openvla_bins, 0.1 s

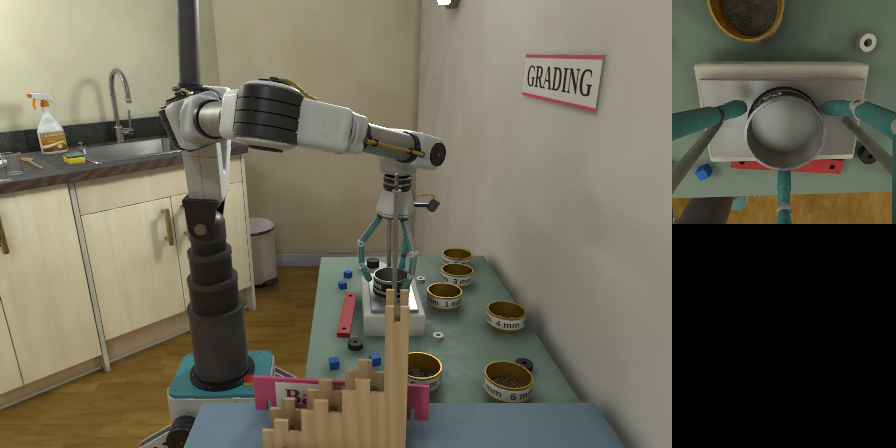R 126 120 1114, -2 96 29, -52 23 -82, 87, tips 0 -50 199, 43 25 199, -43 25 199. Base. Camera 569, -2 -95 -33

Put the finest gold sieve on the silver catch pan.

128 124 127 128 128 128 127 128 128 128 128 128 128 128 128 128 128 128 128
